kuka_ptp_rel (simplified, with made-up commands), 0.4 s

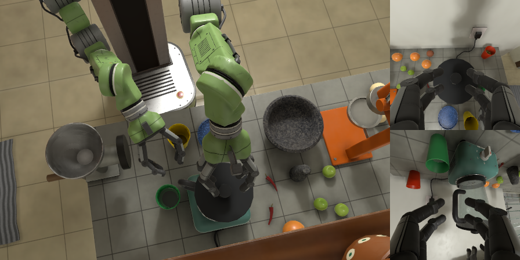R joints -14 2 46 86 156 86 65, 685 -45 1182, 85 22 -48, -25 97 1, 37, tips 18 -27 146, 18 27 147, -18 27 147, -18 -27 147. L joints -11 67 30 31 142 115 -128, 792 64 1319, 55 -10 -83, -18 -98 0, 43, tips 18 30 147, 18 -30 146, -18 -30 146, -18 30 146. Torso joints 788. Camera 853 -33 2043, -26 9 -96, 33 94 0

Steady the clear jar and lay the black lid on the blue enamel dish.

R: PTP_REL {A1 0.18, A2 -0.63, A3 -0.55, A4 1.02, A5 1.42, A6 -2.38, A7 0.25}
R: GRIP(37.7)
L: PTP_REL {A1 -0.29, A2 1.25, A3 -1.51, A4 -0.35, A5 0.86, A6 -1.97, A7 0.80}
L: GRIP(43.3)
